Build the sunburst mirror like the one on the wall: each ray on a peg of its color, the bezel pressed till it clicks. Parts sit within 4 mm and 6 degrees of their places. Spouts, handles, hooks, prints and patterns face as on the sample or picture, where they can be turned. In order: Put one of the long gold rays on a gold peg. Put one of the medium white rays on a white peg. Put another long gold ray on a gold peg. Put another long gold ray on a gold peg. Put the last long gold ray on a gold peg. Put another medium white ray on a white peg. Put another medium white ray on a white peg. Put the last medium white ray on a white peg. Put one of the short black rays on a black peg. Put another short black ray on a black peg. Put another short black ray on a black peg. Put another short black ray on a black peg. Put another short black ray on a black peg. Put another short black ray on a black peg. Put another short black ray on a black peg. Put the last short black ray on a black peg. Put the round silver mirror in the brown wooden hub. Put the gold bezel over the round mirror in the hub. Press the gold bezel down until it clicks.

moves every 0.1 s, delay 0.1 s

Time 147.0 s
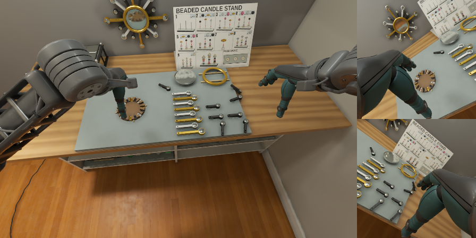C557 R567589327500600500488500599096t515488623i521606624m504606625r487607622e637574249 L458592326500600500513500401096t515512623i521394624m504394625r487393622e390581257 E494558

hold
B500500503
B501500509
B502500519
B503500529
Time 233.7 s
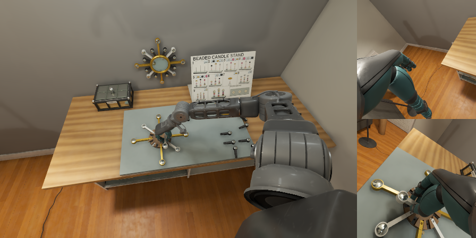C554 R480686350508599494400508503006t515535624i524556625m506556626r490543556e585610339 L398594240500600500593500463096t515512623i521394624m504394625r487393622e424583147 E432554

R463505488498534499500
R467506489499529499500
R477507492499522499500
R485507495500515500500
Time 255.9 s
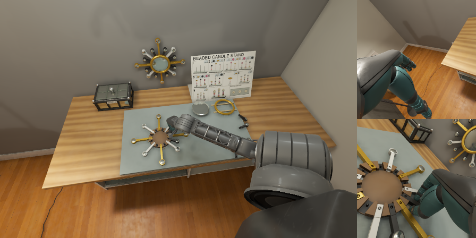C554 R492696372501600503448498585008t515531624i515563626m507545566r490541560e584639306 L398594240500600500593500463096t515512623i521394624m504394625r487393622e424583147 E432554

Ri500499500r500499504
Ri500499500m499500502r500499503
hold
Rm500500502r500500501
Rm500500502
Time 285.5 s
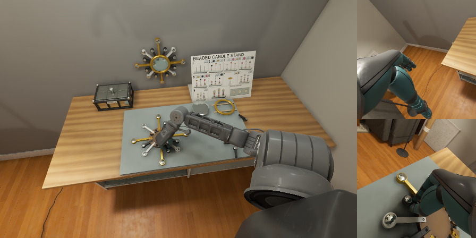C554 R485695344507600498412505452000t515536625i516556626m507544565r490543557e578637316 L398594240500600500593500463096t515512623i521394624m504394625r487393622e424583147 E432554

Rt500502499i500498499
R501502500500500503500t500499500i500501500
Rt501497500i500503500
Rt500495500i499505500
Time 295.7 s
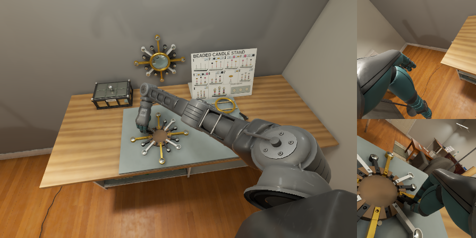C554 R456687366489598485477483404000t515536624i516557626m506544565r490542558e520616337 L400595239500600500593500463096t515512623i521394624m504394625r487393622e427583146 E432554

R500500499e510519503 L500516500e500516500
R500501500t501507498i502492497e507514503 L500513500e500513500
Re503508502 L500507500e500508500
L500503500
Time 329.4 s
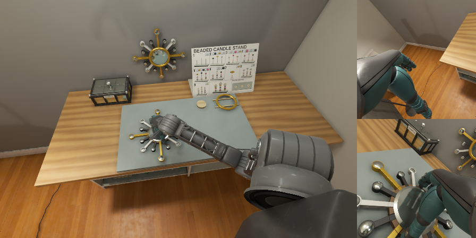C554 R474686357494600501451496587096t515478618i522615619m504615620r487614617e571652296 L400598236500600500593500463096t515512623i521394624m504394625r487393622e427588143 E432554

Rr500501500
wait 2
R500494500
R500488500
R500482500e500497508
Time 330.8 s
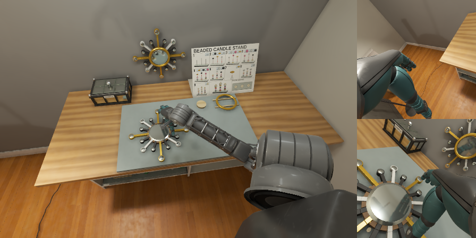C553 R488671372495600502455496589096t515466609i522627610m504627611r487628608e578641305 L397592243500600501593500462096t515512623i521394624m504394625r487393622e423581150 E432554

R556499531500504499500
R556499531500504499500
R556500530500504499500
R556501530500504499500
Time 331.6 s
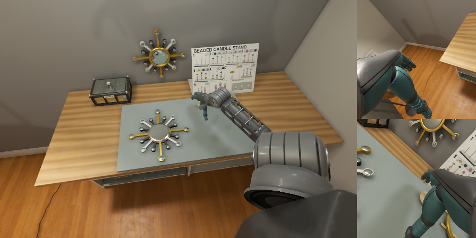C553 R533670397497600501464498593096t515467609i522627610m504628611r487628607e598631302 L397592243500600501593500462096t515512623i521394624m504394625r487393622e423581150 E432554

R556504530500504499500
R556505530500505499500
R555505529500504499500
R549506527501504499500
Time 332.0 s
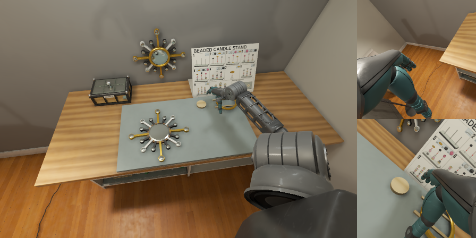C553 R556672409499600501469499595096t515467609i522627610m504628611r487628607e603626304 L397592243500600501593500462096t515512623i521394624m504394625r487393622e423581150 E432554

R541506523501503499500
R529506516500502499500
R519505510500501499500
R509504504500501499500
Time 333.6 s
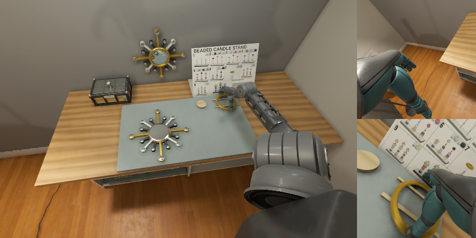C553 R574682420500600501474499597096t515467609i522627610m504628611r487628607e602625309 L397592243500600500593500462096t515512623i521394624m504394625r487393622e423581150 E432554

R500501500
hold
Rt500506506i499486510m500488509r500488509
Rt500512509r500487509
Ri500492505m500489508r500489508
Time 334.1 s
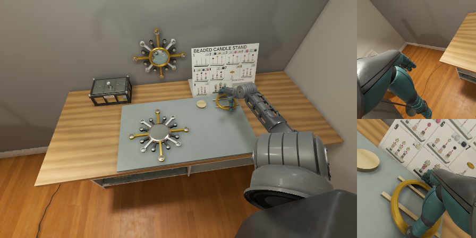C553 R574683420500600501474499597096t515468611i521624613m504625613r487625610e602625309 L397592243500600500593500462096t515512623i521394624m504394625r487393622e423581150 E432554

Rt500504503i500497501m500499500r500494504
Rt500498498i500496502m500499499r500496503
Rt500501499i500493503m500498499r500498501
R500498500t500504501m500497501r501498501
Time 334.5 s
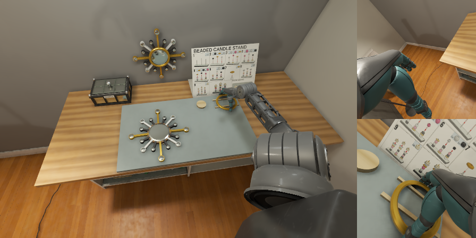C553 R574683420500600501474499597096t515472615i521617618m504618618r487614618e602625309 L397592243500600500593500462096t515512623i521394624m504394625r487393622e423581150 E432554

R500495500t500507504i500494503m500496502
R500490500t499506503i499493503m500496502
R500485501t498504502m500495502r500497501
R497485499m500494502r500496501
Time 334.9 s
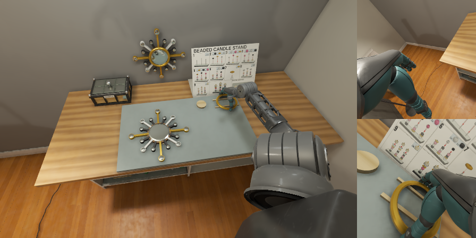C553 R574681420500600501474499597096t517476616i521616619m504617619r487614618e602625309 L397592243500600500593500462096t515512623i521394624m504394625r487393622e423581150 E432554

R492489495t497502500i499491504e505496498
R482492489500499500500
R470494483500498500500
R460495478500497501500t496501500r501497501
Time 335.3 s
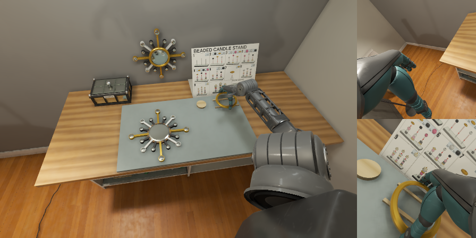C553 R571676418501600502474499596096t517476616i521616619m504617619r487614618e604623308 L397592243500600500593500462096t515512623i521394624m504394625r487393622e423581150 E432554

R453495474500497501500
R451495473500497500500
R449496472500497500500
R450497472499497500500
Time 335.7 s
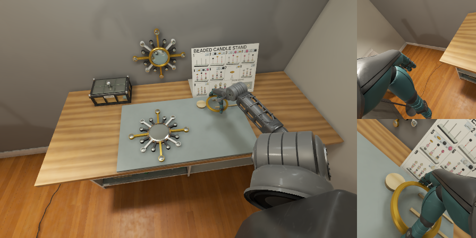C553 R553674408500600502470498595096t515475616i521615619m504617619r487614618e602627304 L397592243500600500593500462096t515512623i521394624m504394625r487393622e423581150 E432554

R450497472499497501500
R450497473500497500500
R450499473500497500500
R450500472500497500500e485510502
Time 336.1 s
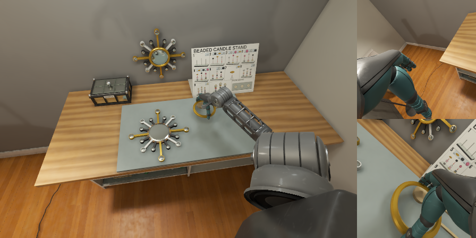C553 R533673397500600502466499594096t515475616i521615619m504617619r487614618e597632302 L397592243500600500593500462096t515512623i521394624m504394625r487393622e423581150 E432554

R450500472499497501500
R450501472500497501500
R450502472500497500500
R450503472500497500500
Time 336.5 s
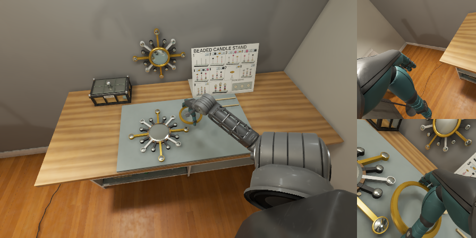C553 R513673386500600502463499593096t515475616i521615619m504617619r487614618e590636303 L397592243500600500593500462096t515512623i521394624m504394625r487393622e423581150 E432554

R450503472499497500500
R450504472499497501500
R450505472500497501500i499493503m501494502r501497501
R454506474500497500500e472509503
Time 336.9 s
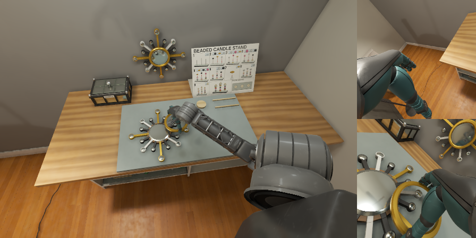C553 R493675375500600501459499591096t515475616i521615619m504617619r487614618e579642304 L397592243500600500593500462096t515512623i521394624m504394625r487393622e423581150 E432554

R459506477500497500500
R469505483
R479506487500498500500
R488505492
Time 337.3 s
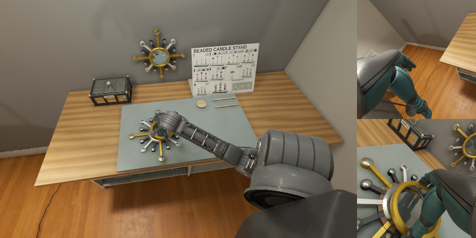C554 R478684359500600501455499590096t515475616i521615619m505617620r487614618e570651298 L400598236500600500593500463096t515512623i521394624m504394625r487393622e427587143 E432554

R495503497
hold
hold
hold
hold
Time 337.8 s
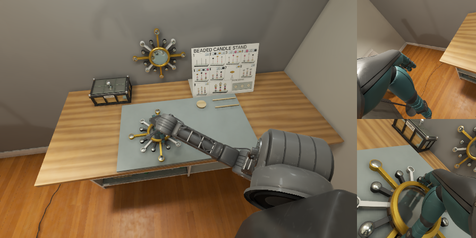C554 R475685357500600501454499589096t515475616i521615619m505617620r487614618e568652297 L400598236500600500593500463096t515512623i521394624m504394625r487393622e427587143 E432554

R499501501
R497503501
R497504501
R499504501
R500503500
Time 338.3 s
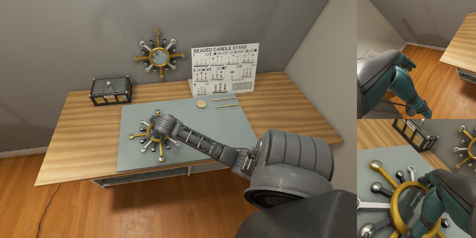C554 R474686357500600501454499589096t515475616i521615619m505617620r487614618e567652297 L400598236500600500593500463096t515512623i521394624m504394625r487393622e427587143 E432554

R500502500
R500502500
R500502500t499501500i500495502m500495501r501498501
Ri500498500m500498500r500499500
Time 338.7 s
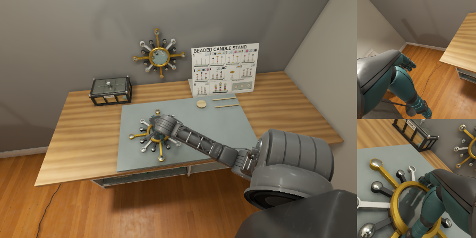C554 R474687357500600501454499589096t515475616i521615619m505617620r487614618e567652297 L400598236500600500593500463096t515512623i521394624m504394625r487393622e427587143 E432554

R500501500t500499499i500501499m500501499r500501499
Rt499497498i500503498m500503498r500503498
Rt499494496i500505497m500505496r500505497
Rt500493495i500509492m500507494r500510492
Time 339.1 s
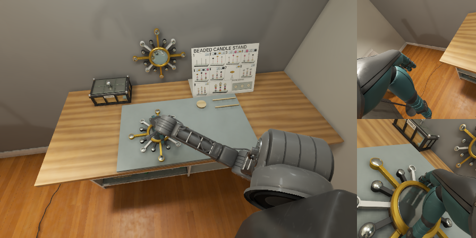C554 R474688357500600501454499589096t515473614i521618617m504619618r487616616e567652297 L400598236500600500593500463096t515512623i521394624m504394625r487393622e427587143 E432554

Rt500497498i500506495m500505496r500508494
Ri500503497m500502498
Rt500501501r500501499
Ri500499501
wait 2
R501493500
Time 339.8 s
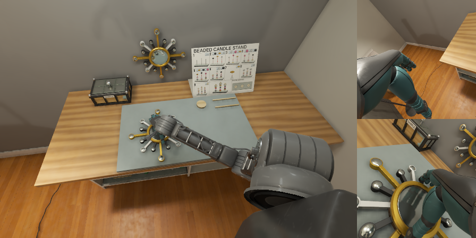C554 R474688357500600501454499589096t515469612i521624612m504625613r487625610e567652297 L400598236500600500593500463096t515512623i521394624m504394625r487393622e427587143 E432554

R502487501
R502485502
R502488501
R501493500500500501500
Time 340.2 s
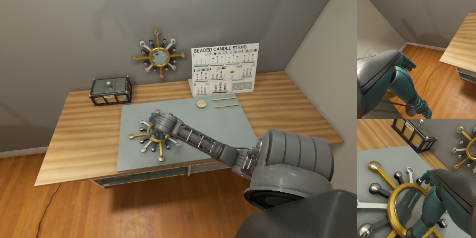C554 R474684358500600502454499589096t515469612i521624613m504625613r487625610e567652298 L400598236500600501593500463096t515512623i521394624m504394625r487393622e427587143 E432554

hold
hold
Rt500505503i500492505m500494504r500494505
Rt500511507i500486509m500488509r500488509
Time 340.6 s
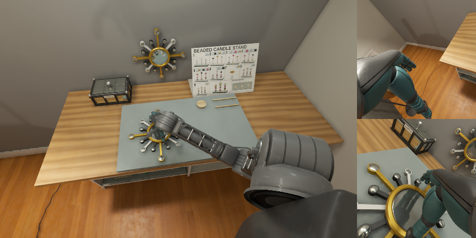C554 R475682358499600502454498589096t515469612i521624613m504625613r487625610e568652298 L400598236500600500593500463096t515512623i521394624m504394625r487393622e427587143 E432554

Rt500511507i500487508m500488508r500488508
Rt500508505i500489507m500488508r500487507
Ri500496502m500494503r500494503
Rt501503502i500494503m500495503r500495502
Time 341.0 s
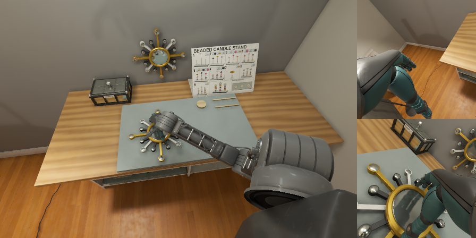C554 R475682358499600502454498589096t515480619i521610622m504611623r487611619e568652298 L400598236500600500593500463096t515512623i521394624m504394625r487393622e427587143 E432554

Rt500506503m500496501r500497501
Rr500497501
Rt500505502
Rt500504501i500499500
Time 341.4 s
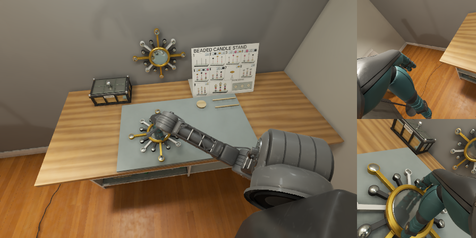C554 R475682358499600502454498589096t515486622i521604625m505605625r487606621e568652298 L400598236500600500593500463096t515512623i521394624m504394625r487393622e427587143 E432554

Rt500507502i500496501m500498500
Rt501500500i499500500m499499500
Rt500499500i500502499
Rm500501500
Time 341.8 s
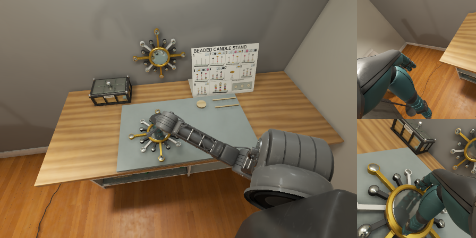C554 R475682358499600502454498589096t515492624i521601626m504604625r487605622e568652298 L400598236500600500593500463096t515512623i521394624m504394625r487393622e427587143 E432554

hold
Ri500501500
R500502500
R500505500
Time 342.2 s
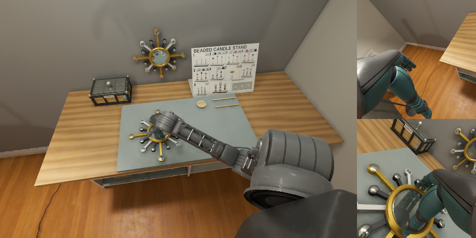C554 R475682358499600502454498589096t515490624i521604624m504604625r487605622e568652298 L400598236500600500593500463096t515512623i521394624m504394625r487393622e427587143 E432554

R501507499
R501508499
R501509498
R502511498
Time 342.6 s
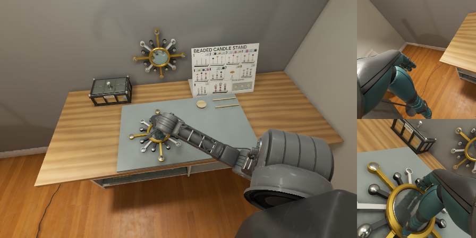C554 R475683358499600502454497589096t515489623i521604625m504604625r487605622e568652297 L400598236500600501593500463096t515512623i521394624m504394625r487393622e427587143 E432554

R503514497
R504517496m500501501
R504518495t501503501
hold
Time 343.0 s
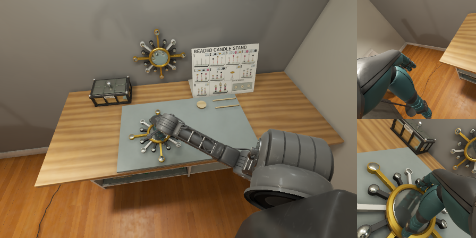C553 R473678365498600503455496589096t514487623i521604625m504603625r487605622e567646303 L397592243500600501593500462096t515512623i521394624m504394625r487393622e424581150 E432554

Rt501504501
Rt502505501m500503501
Rt502505502
R504516495t502506502
R503511496t502507502
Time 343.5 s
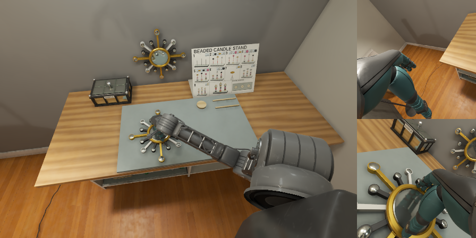C553 R473678365498600503455497589096t514487623i521604625m504603625r487605622e567646303 L397592243500600501593500462096t515512623i521394624m504394625r487393622e424581150 E432554

R503505498t502507502m500503502
R501498499m500503502
R500490501t502502501i500503499m500505501r500503499
R500478501t502490495i500515491m499516492r500515492e498497508
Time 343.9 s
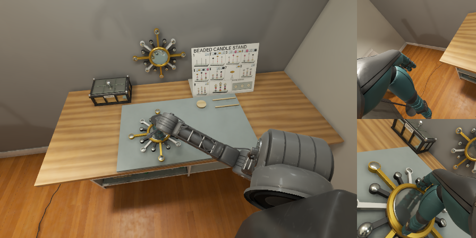C554 R475683357499600502454498589096t515492624i521604625m504607626r487605622e568652297 L400598236500600500593500463096t515512623i521394624m504394625r487393622e427587143 E432554

R502468499t500478488i500522486m500521484r500524484e499496509
R507460494t498475483i500519485m500515486e501496508
R512454488t497484488i500512490m500510490r500511491
R518450482t497492493
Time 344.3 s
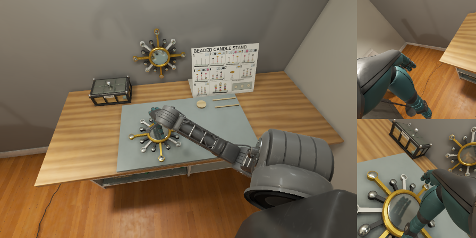C554 R476669356499600502454498589096t515468611i521626610m504627611r487628607e568651300 L400598236500600501593500463096t515512623i521394624m504394625r487393622e427587143 E432554

R522451477t500497497
R524456474
R524462475
R520472479
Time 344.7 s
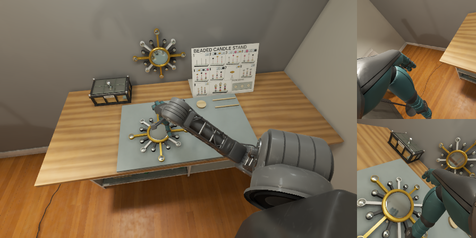C553 R483644354499600502455498589096t515464606i521629607m504630608r487631605e568644307 L397592243500600501593500462096t515512623i521394624m504394625r487393622e423581150 E432554

R514481485
R507491492
R503497497
hold
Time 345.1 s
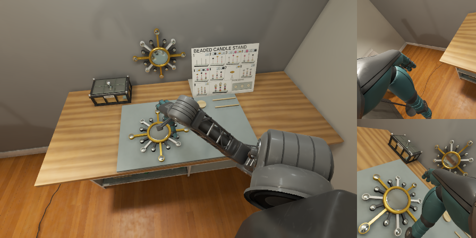C553 R488637348499600502455498589096t515464606i521629607m504631608r487631605e570644306 L397592243500600500593500462096t515512623i521394624m504394625r487393622e423581150 E432554

hold
hold
hold
R500501500500501500500
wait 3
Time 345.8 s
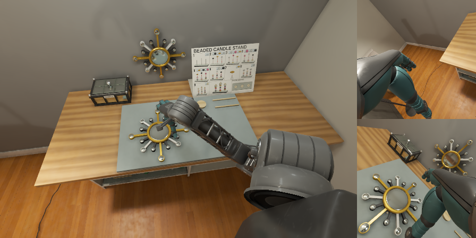C553 R488637348499600502456498590096t515464606i521629607m504631608r487631605e570644306 L397592243500600500593500462096t515512623i521394624m504394625r487393622e423581150 E432554

hold
hold
hold
hold
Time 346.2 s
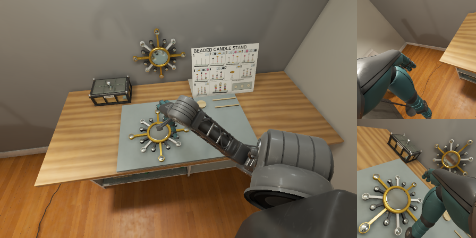C553 R488638348499600502456498590096t515464606i521629607m504631608r487631605e570644306 L397592243500600500593500462096t515512623i521394624m504394625r487393622e423581150 E432554

hold
hold
hold
hold
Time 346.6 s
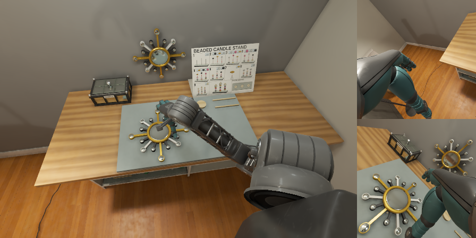C553 R488638348499600502456498590096t515464606i521629607m504631608r487631605e570644306 L397592243500600500593500462096t515512623i521394624m504394625r487393622e423581150 E432554

done
